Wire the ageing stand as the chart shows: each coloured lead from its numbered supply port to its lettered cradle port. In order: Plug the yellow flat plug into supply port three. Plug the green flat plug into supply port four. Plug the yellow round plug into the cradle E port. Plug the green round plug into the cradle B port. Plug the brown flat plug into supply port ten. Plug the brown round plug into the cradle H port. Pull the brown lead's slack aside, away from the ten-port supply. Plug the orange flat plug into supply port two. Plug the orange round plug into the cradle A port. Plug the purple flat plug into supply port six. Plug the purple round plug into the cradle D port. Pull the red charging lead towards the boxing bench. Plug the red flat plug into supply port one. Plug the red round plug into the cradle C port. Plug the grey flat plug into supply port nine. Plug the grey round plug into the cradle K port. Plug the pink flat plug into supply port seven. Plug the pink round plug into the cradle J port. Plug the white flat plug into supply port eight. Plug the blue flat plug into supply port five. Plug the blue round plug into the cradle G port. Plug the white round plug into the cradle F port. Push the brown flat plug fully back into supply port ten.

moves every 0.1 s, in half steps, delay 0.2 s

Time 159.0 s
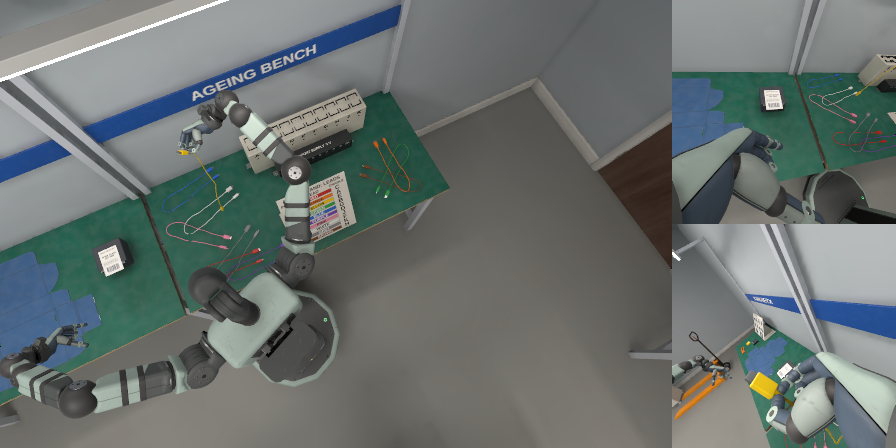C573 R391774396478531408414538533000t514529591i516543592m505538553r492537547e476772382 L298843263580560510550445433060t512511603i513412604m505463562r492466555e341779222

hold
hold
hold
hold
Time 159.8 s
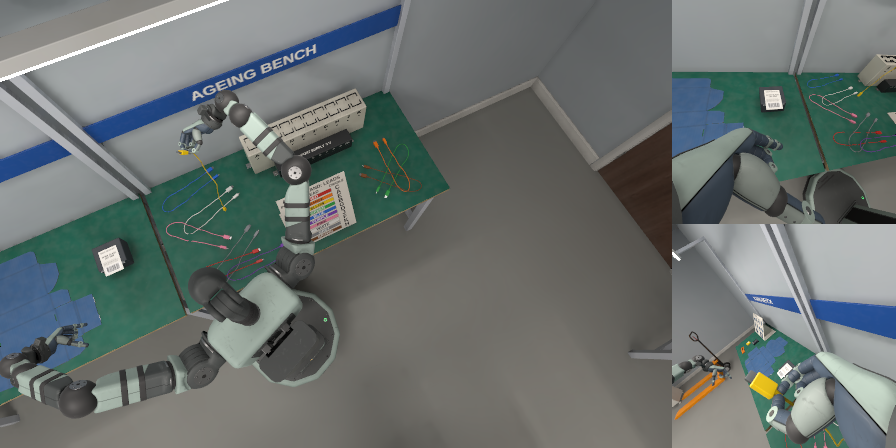C573 R391774396478531408414538533000t514529591i516543592m505538553r492537547e476772382 L298843263580560510550445433060t512511603i513412604m505463562r492466555e341779222

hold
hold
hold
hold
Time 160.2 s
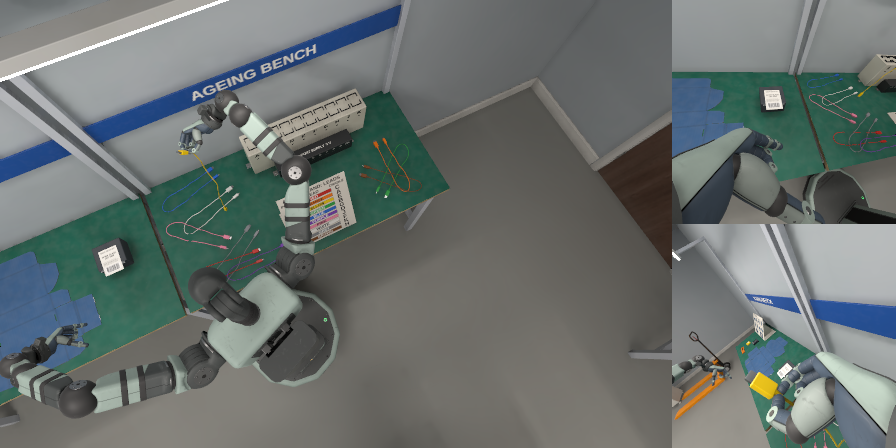C573 R391774396478531408414538533000t514529591i516543592m505538553r492537547e476772382 L298843263580560510550445433060t512511603i513412604m505463562r492466555e341779222

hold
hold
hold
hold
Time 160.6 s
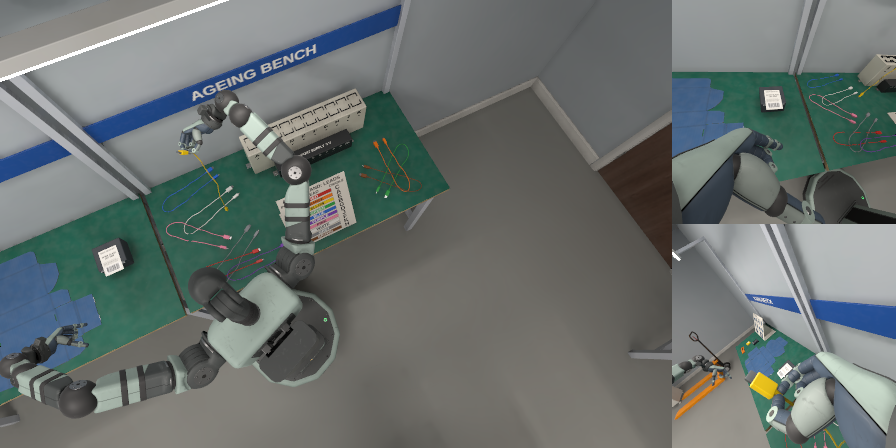C573 R391774396478531408414538533000t514529591i516543592m505538553r492537547e476772382 L298843263580560510550445433060t512511603i513412604m505463562r492466555e341779222

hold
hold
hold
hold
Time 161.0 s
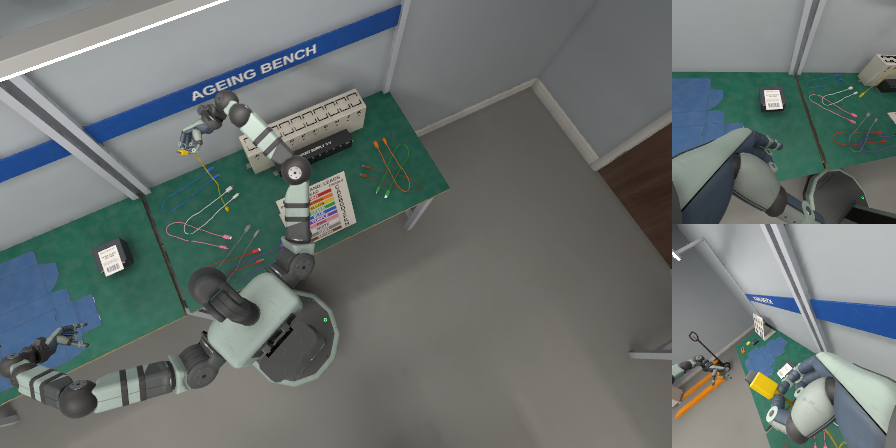C573 R391774396478531408414538533000t514529591i516543592m505538553r492537547e476772382 L298843263580560510550445433060t512511603i513412604m505463562r492466555e341779222

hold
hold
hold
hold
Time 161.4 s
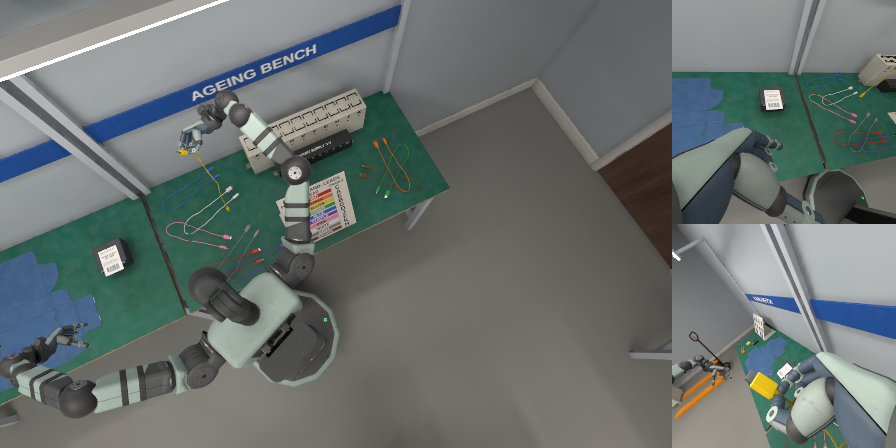C573 R391774396478531408414538533000t514529591i516543592m505538553r492537547e476772382 L298843263580560510550445433060t512511603i513412604m505463562r492466555e341779222

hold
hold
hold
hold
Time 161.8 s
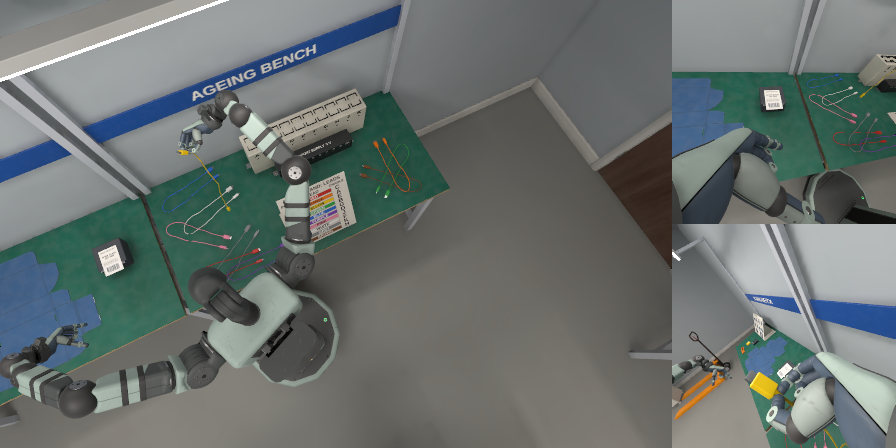C573 R391774396478531408414538533000t514529591i516543592m505538553r492537547e476772382 L298843263580560510550445433060t512511603i513412604m505463562r492466555e341779222

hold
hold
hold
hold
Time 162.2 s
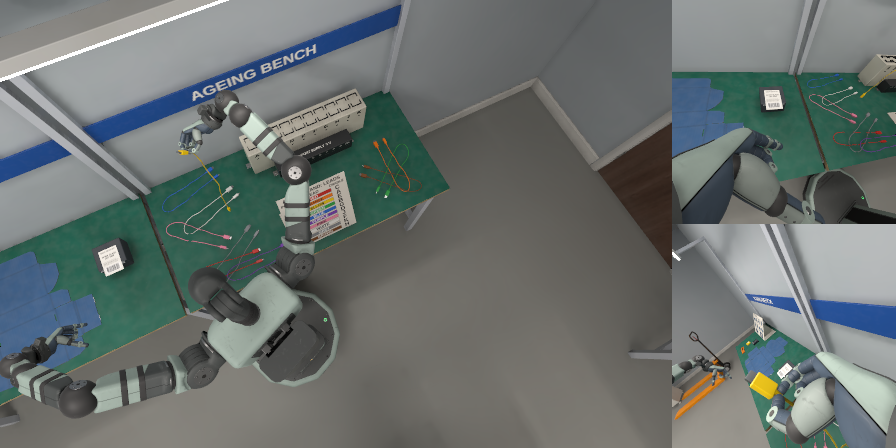C573 R391774396478531408414538533000t514529591i516543592m505538553r492537547e476772382 L298843263580560510550445433060t512511603i513412604m505463562r492466555e341779222

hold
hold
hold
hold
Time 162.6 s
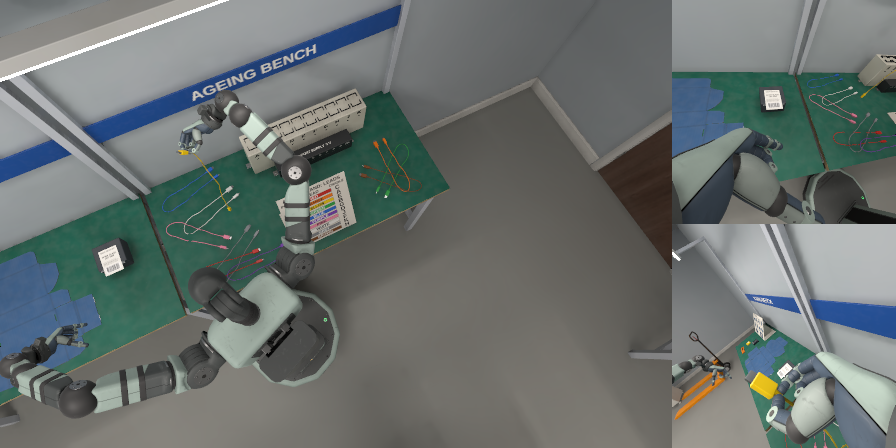C573 R391774396478531408414538533000t514529591i516543592m505538553r492537547e476772382 L298843263580560510550445433060t512511603i513412604m505463562r492466555e341779222

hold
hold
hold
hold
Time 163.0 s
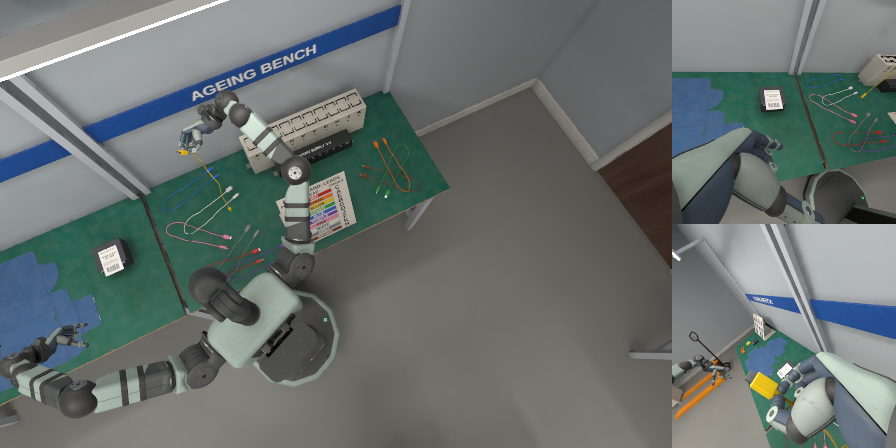C573 R391774396478531408414538533000t514529591i516543592m505538553r492537547e476772382 L298843263580560510550445433060t512511603i513412604m505463562r492466555e341779222

R504526499500502500500
R507556502503506500500
R516578510504510499500
R525590513504514499500
R531594518506522498500
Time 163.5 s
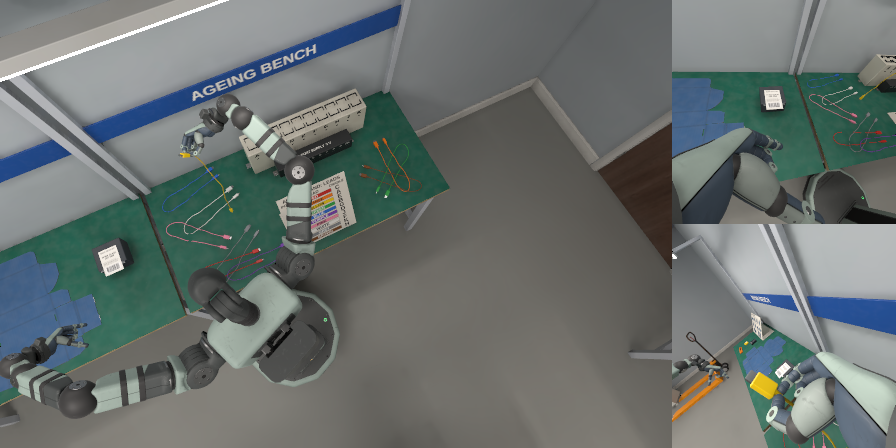C573 R391780396476532408415538535000t514529591i516543592m505538553r492537547e480775383 L298843263580560510550445433060t512511603i513412604m505463562r492466555e341779222

R535592522510528496500
R541586525512534495500m500500501
R545584527513540494500
R550580530515544492500
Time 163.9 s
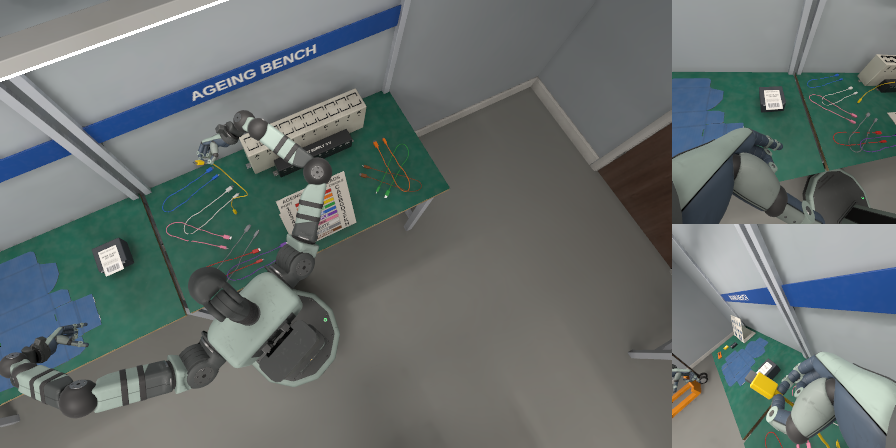C573 R398804401460538417424537553000t514529591i516543592m505538553r492537547e498786385 L298843264580560510550445433060t512511603i513412604m505463562r492466555e341779222

R555578532515548490500
R556576533514550488500t501507497i501494496e555574489
R559572536515550487500t501508497i501493496m500500499e542578490
R560570538514552485500t502509496i502492495
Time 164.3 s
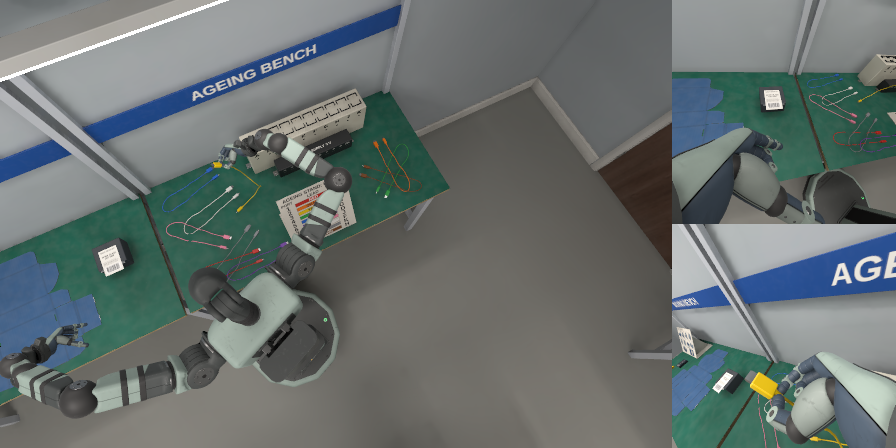C573 R408822409438549439450534579000t514529591i516543592m505538553r492537547e513801383 L298843263580560510550445433060t512511603i513412604m505463562r492466555e341779222

R560568538512554484500t501510495
R561566537511554482500t502511495i500491494
R561566537510554481500t502511494
R561566537508554479500
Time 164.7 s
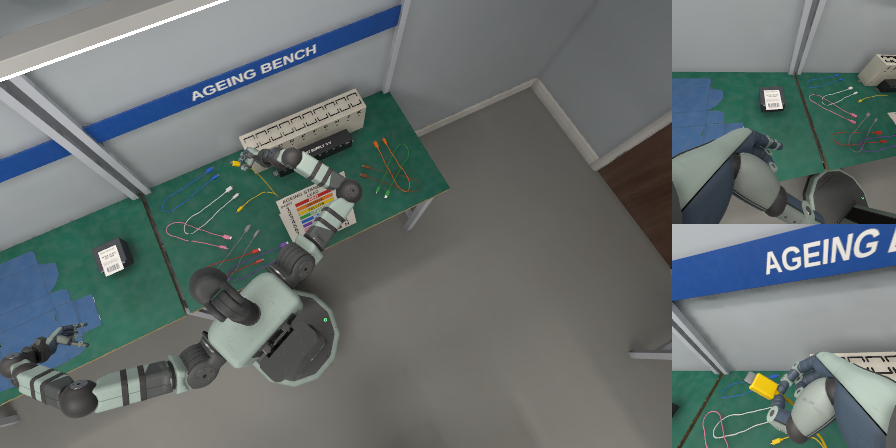C573 R421838418426562473489529595000t513530591i516542592m505538553r492537547e519815379 L298843264579560510550445433060t512511603i513412604m505463562r492466555e341779222

R563566535507554481500i502490493
R562566534504552480500
R560568532503550479500
R559568534501548480500
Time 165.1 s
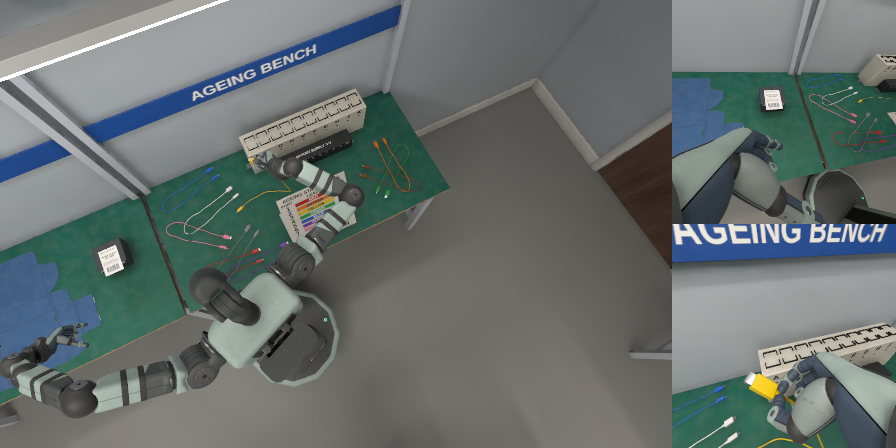C573 R435854427432573506532522592000t513530591i516542591m505538553r492537547e520816379 L298843264579560510550445433060t512511603i513412604m505463562r492466555e341779222

R559570531500546482500
R559572528497544481500
R558574526497542481500
R556576525497538484500
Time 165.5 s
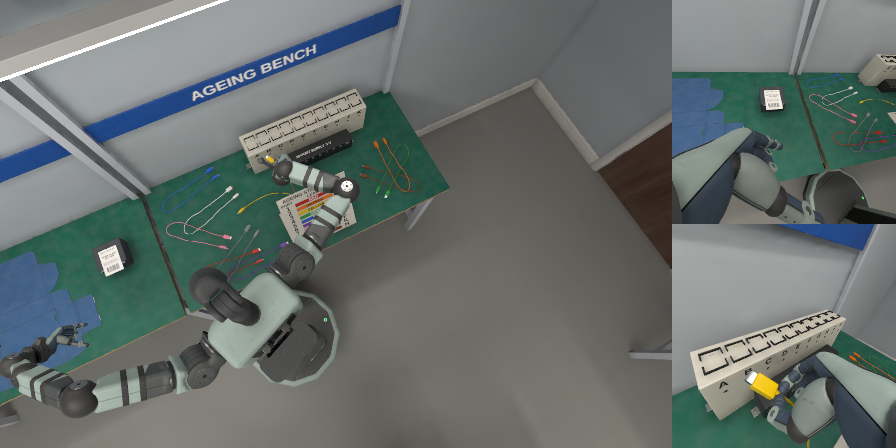C573 R447868435448581526561515578000t513530591i516542591m505538552r492537547e514809383 L298843264579560510550445433060t512511603i513412604m505463562r492466555e341779222

R554580522497534487500
R550582517495528488500
R547584514495524491500
R545590509496520493500e452534515
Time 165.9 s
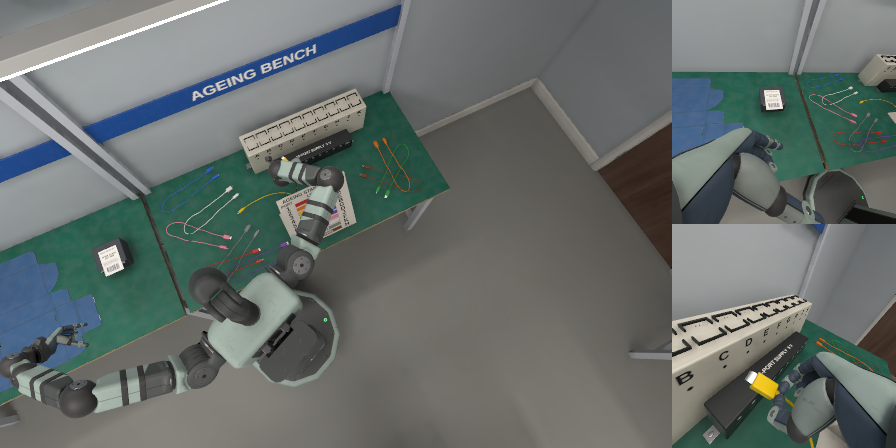C573 R460885441467587537583507556000t513530591i516542591m505538552r492537547e500803389 L298843264579560510550445433060t512511603i513412604m505463562r492466555e341779222

R541592504496514495500
R534590499497510497500
R527584495500508497500
R519570491499506498500
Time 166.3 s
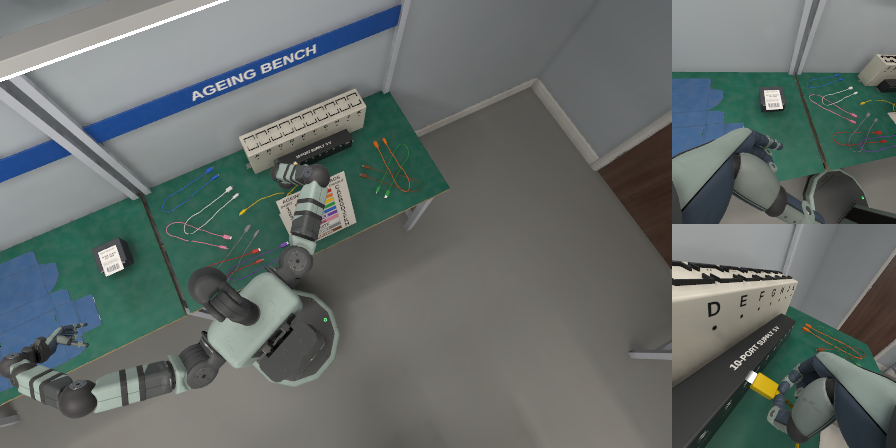C573 R470906443478590538590504543000t513530591i516542591m505538552r492537547e489810393 L298843264579560510550445433060t512511603i513412604m505463562r492466555e341778222

R512552492
R506526495500502500500
Rt502508496i501493496
Rt502506497i501495497
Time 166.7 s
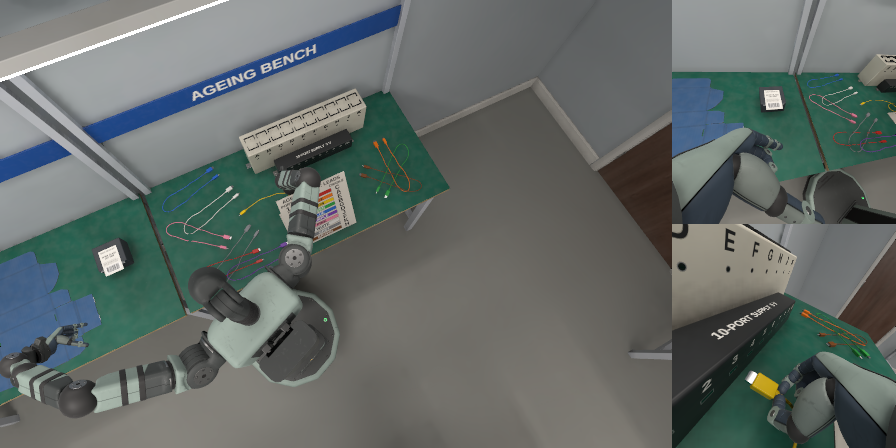C573 R474922442481591538592503539000t513530591i516542591m505538552r492537547e481820394 L298843264580560510550445433060t512511603i513412604m505463562r492466555e341778222

R502498499
Rm500500501
hold
hold
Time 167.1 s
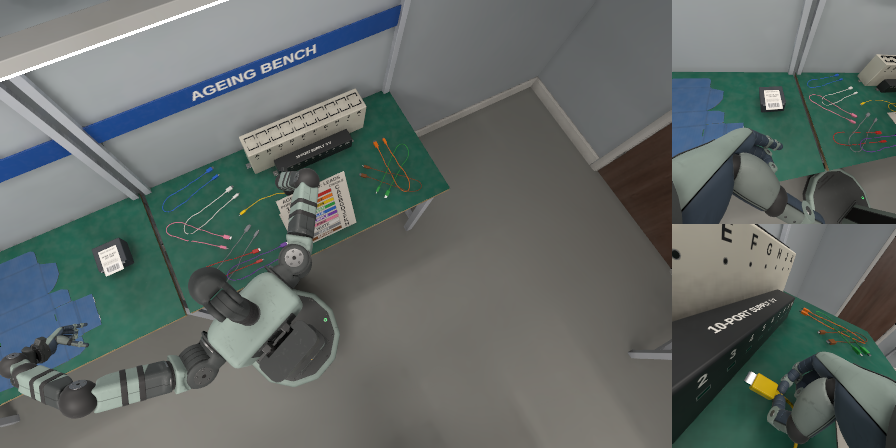C573 R474923442481591538592503538000t513530591i516542592m505538552r492537547e481820394 L298843263579560510550445433060t512511603i513412604m505463562r492466555e341778222

hold
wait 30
R498496504489500502500
R498494510477504504500
R496494511470506505500
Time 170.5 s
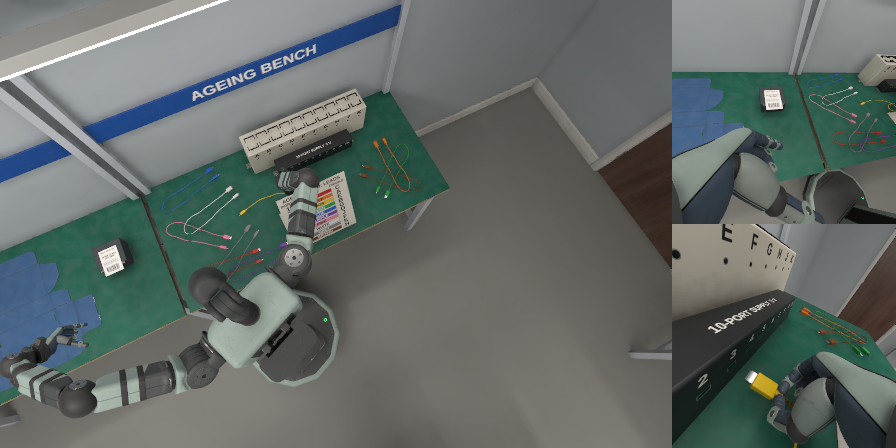C573 R474922443481592535592505538000t513530591i516542592m505538553r492537547e481819394 L298843263580560510550445433060t512511603i513412604m505463562r492466555e341778222

R496494511468506506500
R495494512478504506500
R497496508490502504500
R498498504
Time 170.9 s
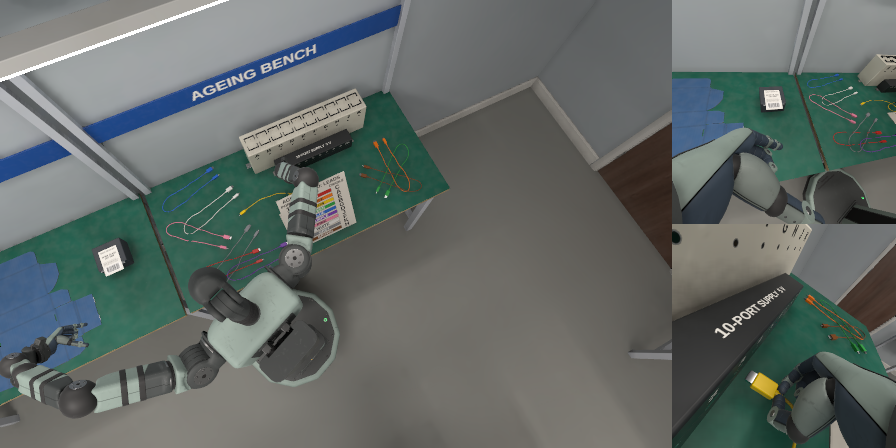C573 R473922445479596518594515532000t513530591i516542592m505538553r492537547e480818394 L298843264579560510550445433060t512511603i513412604m505463562r492466555e341778222

hold
hold
hold
hold
hold
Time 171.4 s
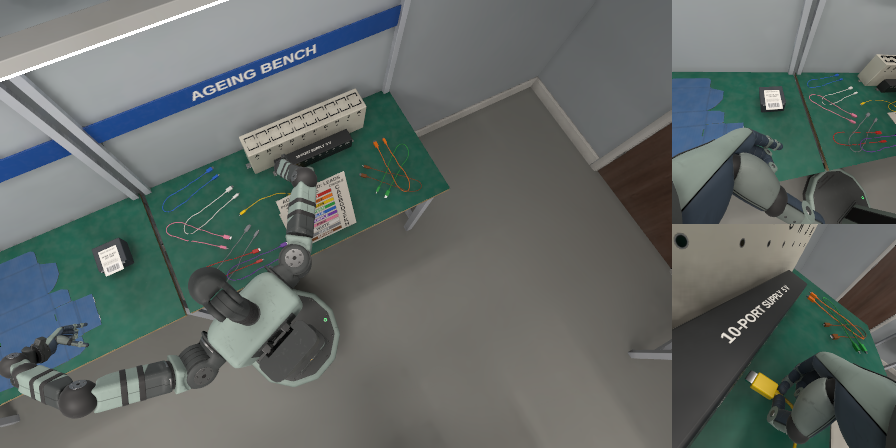C573 R472922446478596515594517531000t513530591i516542592m505538553r492537547e479818394 L298843264579560510550445433060t512511603i513412604m505463562r492466555e341778222

R502498496
hold
hold
hold
R502500499
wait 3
